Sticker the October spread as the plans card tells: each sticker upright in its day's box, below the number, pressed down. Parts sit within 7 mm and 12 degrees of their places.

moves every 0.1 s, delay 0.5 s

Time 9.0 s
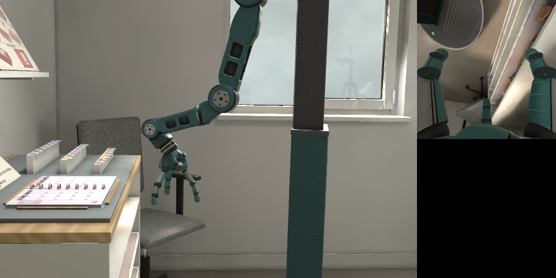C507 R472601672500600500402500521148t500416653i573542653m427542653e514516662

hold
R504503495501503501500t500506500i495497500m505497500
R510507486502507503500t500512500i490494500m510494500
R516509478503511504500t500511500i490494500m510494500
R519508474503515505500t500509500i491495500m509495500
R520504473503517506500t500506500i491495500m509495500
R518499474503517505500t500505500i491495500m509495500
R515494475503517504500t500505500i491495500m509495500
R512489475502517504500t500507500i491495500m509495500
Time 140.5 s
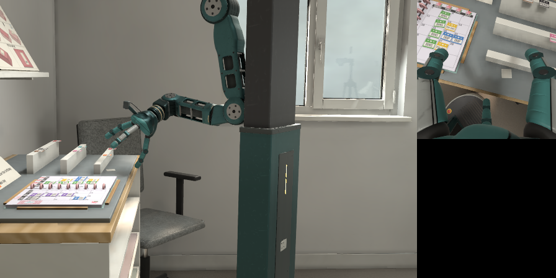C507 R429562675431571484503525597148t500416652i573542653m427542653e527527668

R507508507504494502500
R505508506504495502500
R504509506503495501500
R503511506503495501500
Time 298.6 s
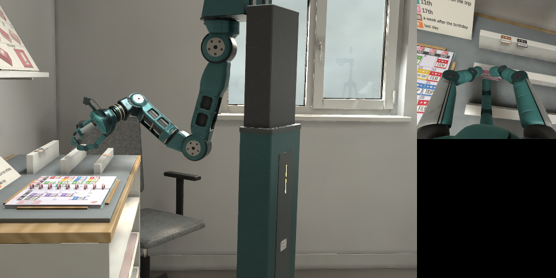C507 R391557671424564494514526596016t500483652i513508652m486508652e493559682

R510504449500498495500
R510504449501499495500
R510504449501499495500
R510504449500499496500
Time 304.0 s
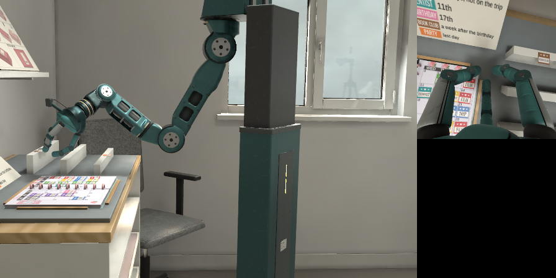C507 R373557656436576495519522596025t500479652i518510652m482510653e470551678

R491512520500500504500
R495517511
R498512505
R500504501
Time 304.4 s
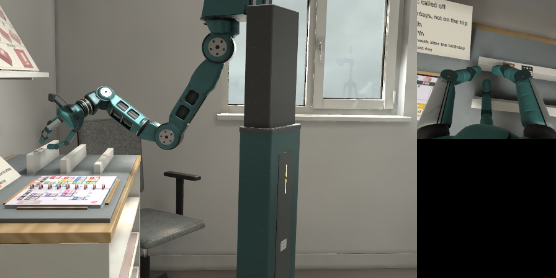C507 R364554677426567494516526595025t500479652i518510652m482510653e468550687

hold
hold
R499504499
R498509499
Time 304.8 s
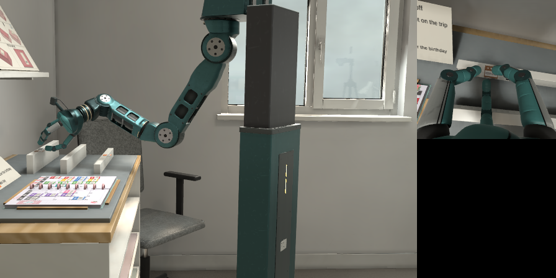C507 R360559684423563495515527595025t500479652i518510652m482510653e468550689

R498510499500500501500
R497507499500500503500
R496505499499500505500
R496502500499500507500
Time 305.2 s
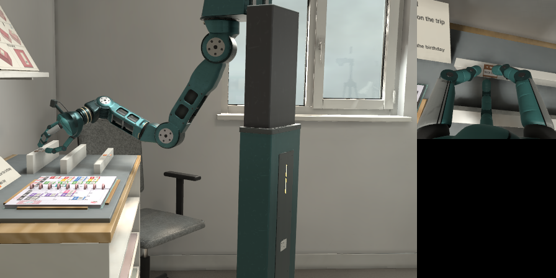C507 R360560684422563495515527595025t500479652i518510652m482510653e468550689

R498499501500500506500
R500496501500500505500
R501493500
R501489500
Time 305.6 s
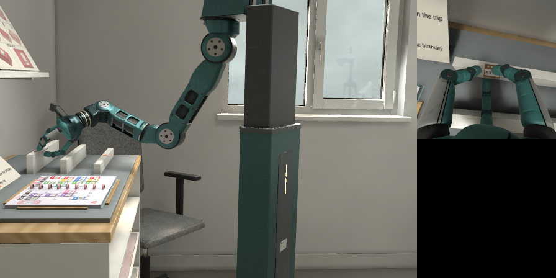C507 R359563684421561495515527595025t500479652i518510652m482510653e469551688

R501479498m500500499
R503472495t500503500i498499500m503498499
R511476482500500498500t500502499i497499499m504498498
R521486468500499496500m504498499
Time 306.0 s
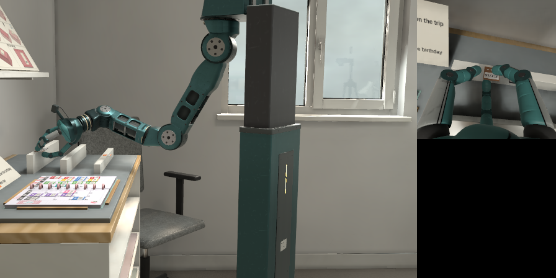C507 R358563684416554494512529595025t500479652i518510652m482510653e471552688

R526497459501499495500t500500501i499500500m499500500
R527504457501499495500t500501500i499499500m501500500
R527506457500499495500
R528507458500499495500i500500501m500500501
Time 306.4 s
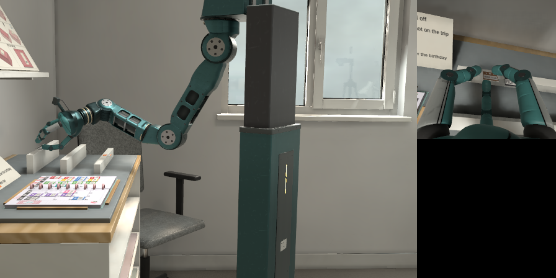C507 R359553682416554495512529595022t500481652i517510652m483510652e470551687

R528507458501499495500t500501500i499499500m501499500
R527506458501498494500t500500501i500500501m500500501
R527506457500498494500t500501500i498499499m502499499
R527507457500499495500t500500501i500500501m499500500
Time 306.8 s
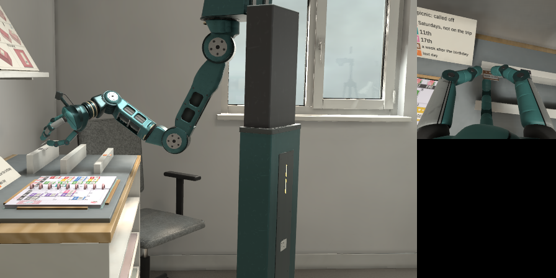C507 R370553665420560494513527595019t500482652i516509652m485509652e477555680

R527507458501499495500i500500501
R527506458501499495500i501500500
R528507458500499495500
R528507457500498494500
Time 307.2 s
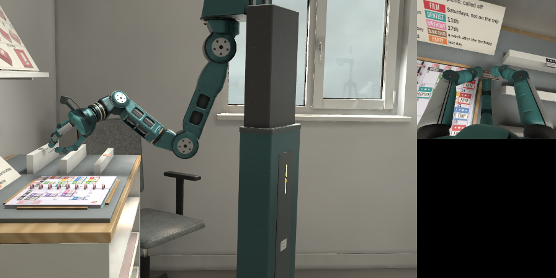C507 R382555646426567493513525596018t500483652i515509652m486508652e483557674

R527506458500498494500
R526506457500499495500
R527507457500499495500
R527507459501499495500
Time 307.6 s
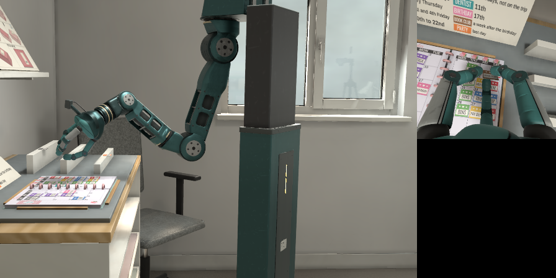C507 R394559628431572493514523596018t500483653i515509653m485509652e488558669

R524507464501499495500
R519510470500498495500
R513513479
R508515487
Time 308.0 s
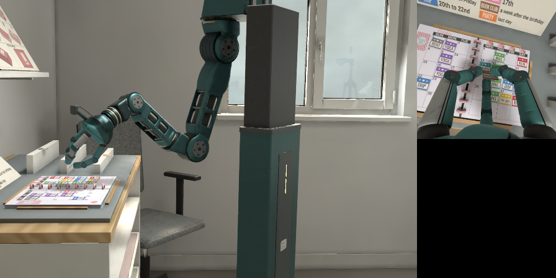C507 R405562609437577492514522597018t500483653i515509652m485509652e489557662

R504511495
R501504499
hold
hold
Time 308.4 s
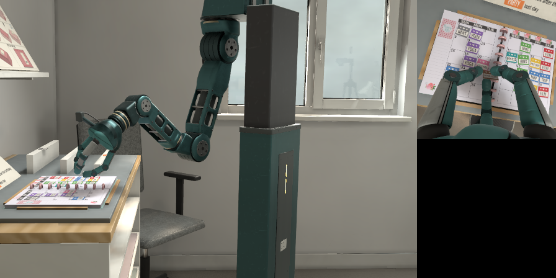C507 R415566594443582492514520597018t500483653i515509652m485509652e490556657

R500505500501500492500
R501511500503500483500
R501511500503500480500
R501509500503500481500
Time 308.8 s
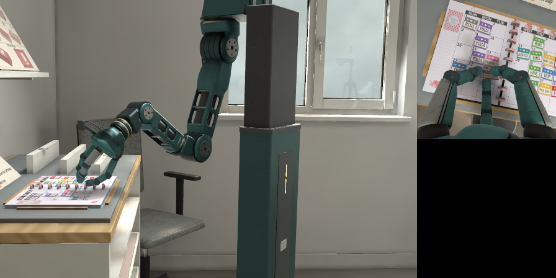C507 R416570592443582491514520597018t500483653i515509652m485509652e491556658

R500506500503500481500
R499503500503500481500
R498502500503500481500
R497502500503501483500t500497499i502501500m498501500
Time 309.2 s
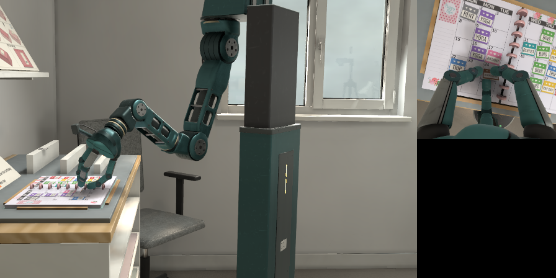C507 R417573592460591494517514597018t500483653i515509652m485509652e485554654

R494498500501501496500i503502500m497501500
R492494500498502510500
R490496501498503516500
R489500502498504516500t500499500
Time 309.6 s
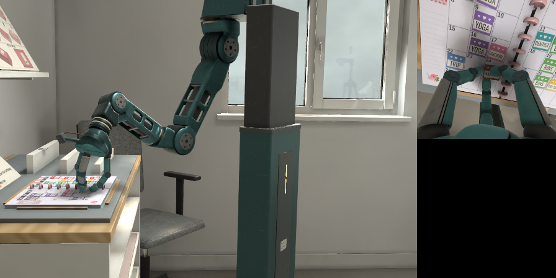C507 R418575592487599498520505598019t500483653i515509652m484509652e474548649

R491505502499503510500
R495509501
R498508500500501500500
hold
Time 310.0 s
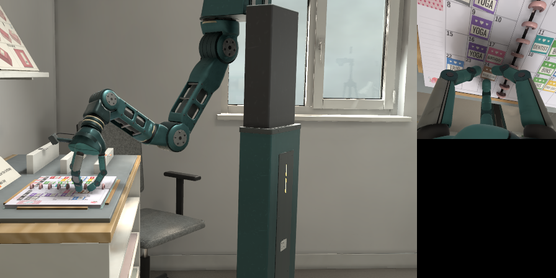C507 R414574592481598498523507597025t500480652i518510652m482510652e474548649

Rm496502503
R499505500m495503503
R499503501m494503504
R499491505
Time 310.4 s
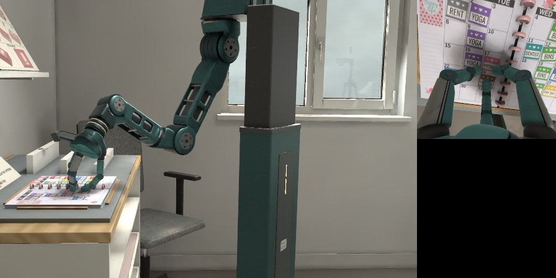C507 R412576592472596497525510596023t500479652i518510652m485509650e477550650

R499478513500500501500m493504504
R500476526500500504500m497502501
R501483540500500506500m501499499
R502491549499500507500
R501495552499501507500m502499499
R501497552500501507500
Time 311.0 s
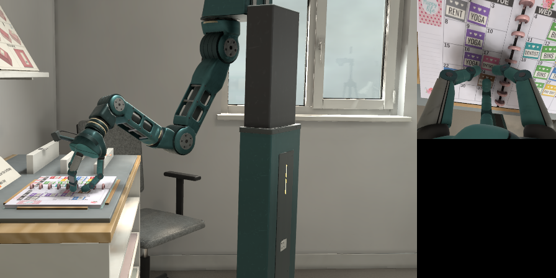C507 R411573594472596498525510596026t500479652i518510652m481511653e476550651

R501498552500500507500
R501498552500500508500
R501498552500500508500
R501498552500500507500
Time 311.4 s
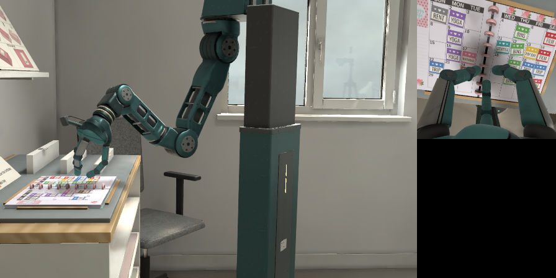C507 R412566611464593496524513596026t500479652i518511652m481511653e482555661

R500498552500501507500
R500498552500501507500
R500498552500501507500
R501497552500500507500
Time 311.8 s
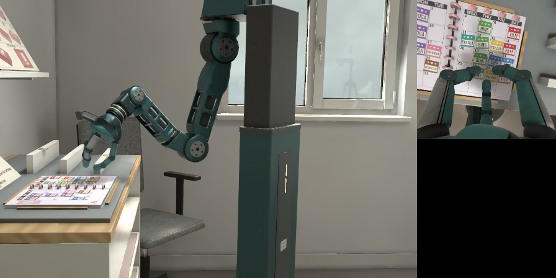C507 R412565634453588496523517596026t500479652i518511652m481511653e492559673

R501498552500500507500
R500498553500501507500
R500498553500501507500
R500498552500501507500
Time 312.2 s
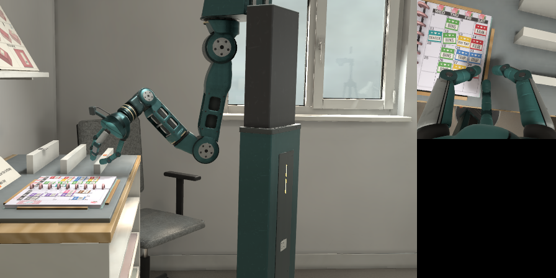C507 R413564657444582495521520596026t500479652i518511652m481511653e501561679

R500498552500501507500
R501498552500501507500
R501498551500501507500
R500502544500500507500
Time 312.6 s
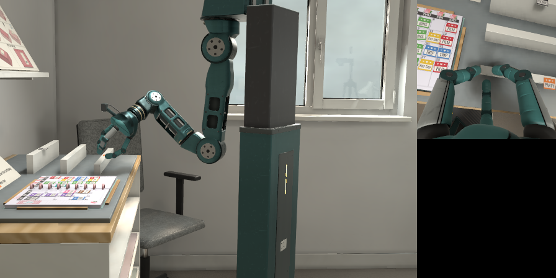C507 R413562679435576495519523595026t500479652i518511652m481511653e504561681

R500508534500500505500
R500514521500501503500
R500517511
R500513504
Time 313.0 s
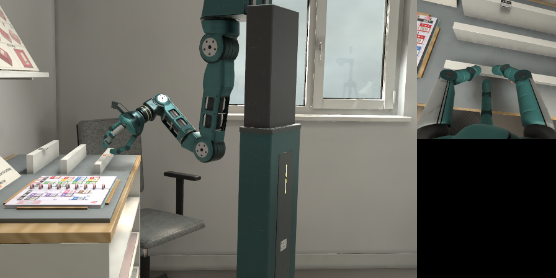C507 R414561702427568495517526595026t500479652i518511652m481511653e501560686

hold
hold
hold
R498503501
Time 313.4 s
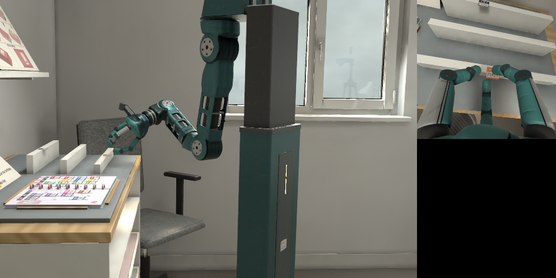C507 R414565715422562494515527595026t500479652i518511652m481511653e501560688

R497507501
R496508501
R496508500500500502500
R496505500500500505500
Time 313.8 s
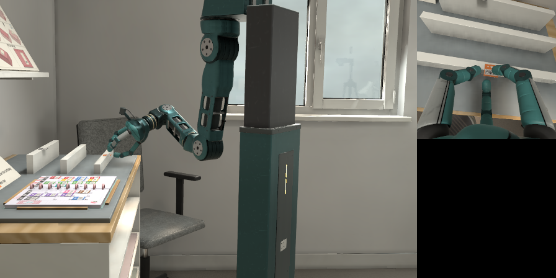C507 R414567715422563495516527595026t500479652i518511652m481511653e501560688

R496503499500500507500
R498499499499500506500
R500496500499500505500
R501493501
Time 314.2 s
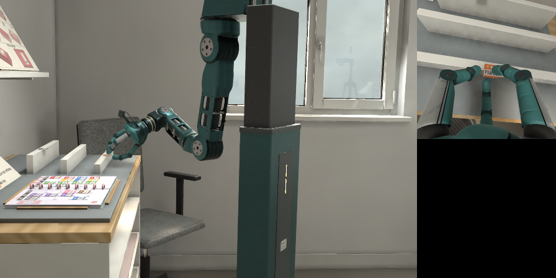C507 R412570716422562495515527595026t500479652i518511652m481511652e501560688

R500489500
R500478498
R501471493t500502500i498499500m503499500
R503475478501499498500t500501500m503498499
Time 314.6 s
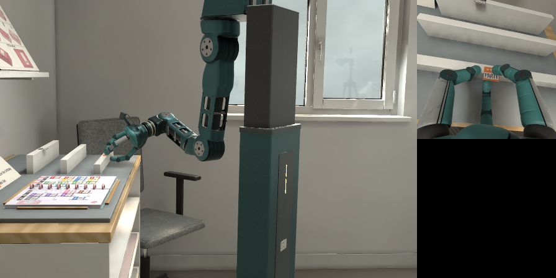C507 R411570715416554494513529595026t500479652i518511652m481511653e503560687

R505484461501499496500t500501500i498499499
R507494451500499496500i500500501m501500500
R507500448500499496500t500501499i498499499m502499499
R507503448500499496500t500501501i499500501m501500501
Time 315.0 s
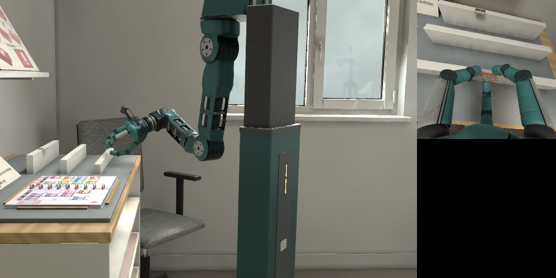C507 R411562714416554495513529595025t500480652i518510652m482510653e502560688

R507503449500499496500t500501500i498499499m502499499
R507503449501499495500i498499499
R507503449501498495500i499500500m501500500
R507503448500498496500t500502500i498499500m501499500
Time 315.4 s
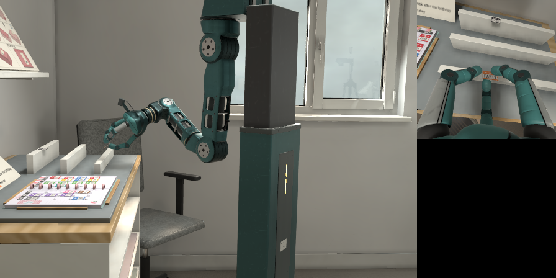C507 R413558695420559494513527595021t500481652i517510652m484509652e507561680

R507503448500499496500
R508503448500499496500t500501501i500500501m499500501
R507502448500498496500
R507502448500498495500
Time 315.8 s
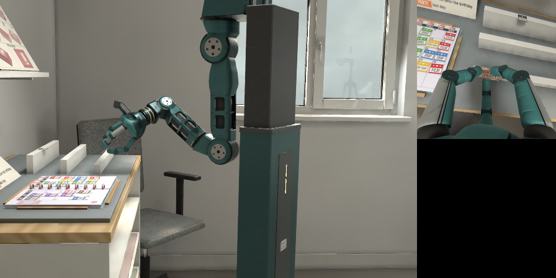C507 R416560673425565494514525596018t500482652i515508651m486508651e516561677

R506503448500498495500
R507504447500498495500
R507503447500499495500
R508502448500499495500
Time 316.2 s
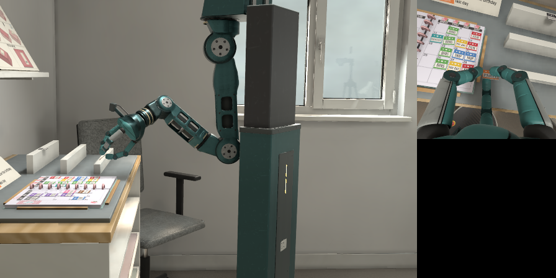C507 R419561650429570494514524596017t500483653i514508653m486508652e517561680

R508503449500498495500
R507503449500498495500
R507503449500499496500
R506504454500499496500
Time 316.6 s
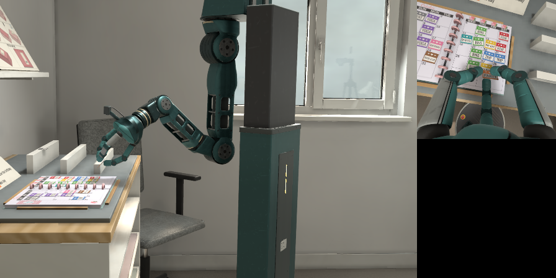C507 R422562628434575493515522596017t500483653i515508653m485509653e508561678

R505507461500499496500
R504512474500499497500
R503515485
R501510494
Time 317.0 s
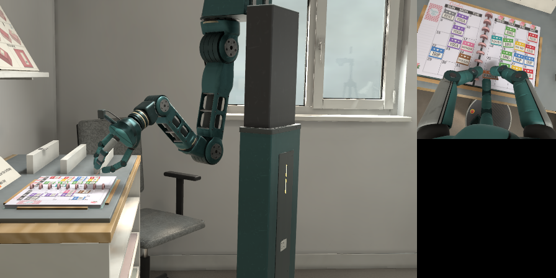C507 R425564605440579492515520597017t500483653i515508653m485509653e498560667

hold
R500500500
hold
hold
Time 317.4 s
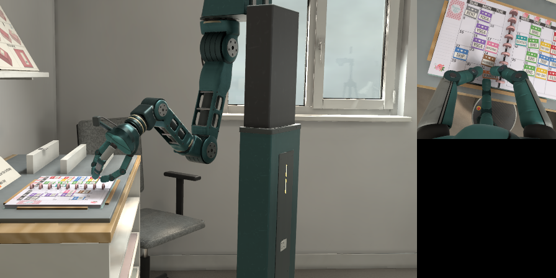C507 R426569593443582492515519597017t500483653i515508653m485509653e496558660

R500505501501500492500
R500510501502500484500
R500510500503500481500
R501509500503500480500
R500506500503500480500
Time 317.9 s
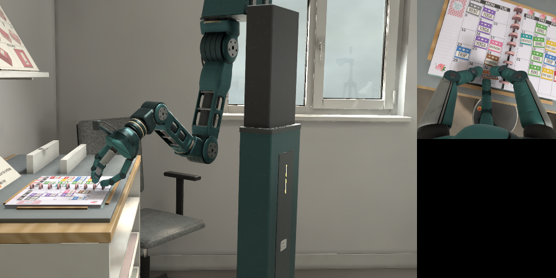C507 R426570592443582492514520597017t500483653i515508653m485509653e496558660

R499503500503500481500
R498502500503500481500
R497502500503500483500t500498500i502501500m499501500
R494498499501501496500t500496500i503502500m497502500
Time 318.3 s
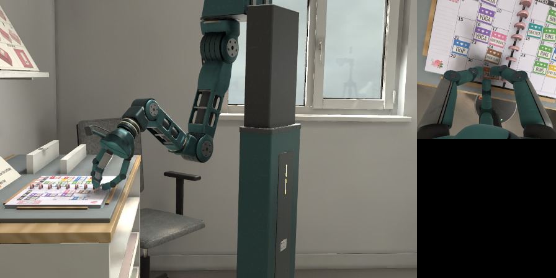C507 R427574592463593494518513597017t500483653i515508653m485509653e488555655

R492494499498502510500
R490496501498503516500
R489499502498504516500
R491505502499503510500
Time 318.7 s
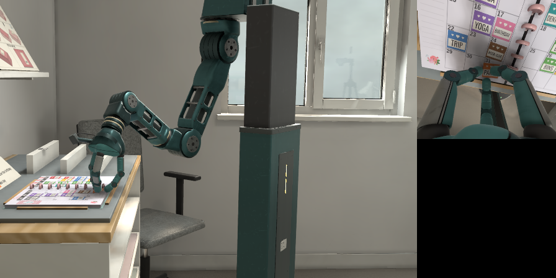C507 R428576593491600498520503598018t500483653i515508653m485509653e478550650

R495510502500502504500
R498508501
hold
hold
